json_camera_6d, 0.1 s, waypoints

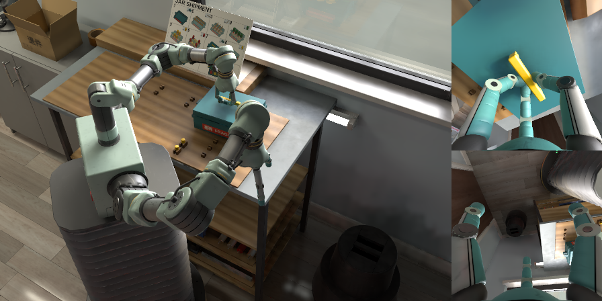R 71 82 1403, 2 69 72, -32 -68 66, 142, tips 0 -82 147, 71 41 147, -71 41 147. L 12 -202 2041, 8 63 78, 48 -70 52, 7, tips 0 17 145, 5 -7 142, -6 -7 142. Base. Camera 2340, -2 -70 -72
{"right": {"position": [0.071, 0.082, 1.403], "rotation": [-0.947, 0.244, -0.208, -0.320, -0.677, 0.663], "gripper": 0.142, "thumb": [0.000, -0.082, 0.147], "index": [0.071, 0.041, 0.147], "middle": [-0.071, 0.041, 0.147]}, "left": {"position": [0.012, -0.202, 2.041], "rotation": [-0.874, -0.333, 0.354, 0.481, -0.704, 0.523], "gripper": 0.007, "thumb": [0.000, 0.017, 0.145], "index": [0.005, -0.007, 0.142], "middle": [-0.006, -0.007, 0.142]}, "base": [0.000, 0.000, 0.000]}

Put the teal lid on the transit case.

{"right": {"position": [0.070, 0.082, 1.403], "rotation": [-0.947, 0.245, -0.207, -0.320, -0.677, 0.663], "gripper": 0.142, "thumb": [0.000, -0.082, 0.147], "index": [0.071, 0.041, 0.147], "middle": [-0.071, 0.041, 0.147]}, "left": {"position": [0.011, -0.194, 2.048], "rotation": [-0.875, -0.332, 0.352, 0.478, -0.703, 0.527], "gripper": 0.015, "thumb": [0.000, -0.010, 0.128], "index": [-0.015, 0.011, 0.123], "middle": [0.016, 0.009, 0.122]}, "base": [0.000, 0.000, -0.001]}
